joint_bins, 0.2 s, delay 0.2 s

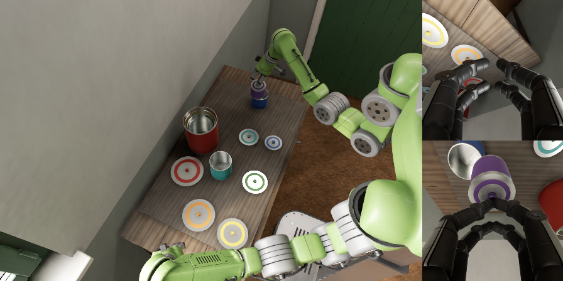R joints 27 -7 84 47 57 -130 -66, 555 -389 243, 37 0 -93, 0 100 0, 0, tips 18 -6 146, 18 9 148, -18 5 146, -18 -5 145. L joints 38 7 79 33 141 152 -49, 521 420 245, 25 -28 -93, 75 67 0, 8, tips 18 12 146, 18 -12 147, -18 -11 146, -18 11 146. Torso joints 776. Base. Camera 281 491 1167, 29 -46 -84, -90 -44 -6

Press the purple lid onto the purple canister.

132 129 117 131 117 142 123 0 128 128 128 128 128 128 128 128 128 128 128 128 128 128 128 128 128 128 128 17 128 128 128 128 128 128 128 128 128 128 128 128 128 128 128 128
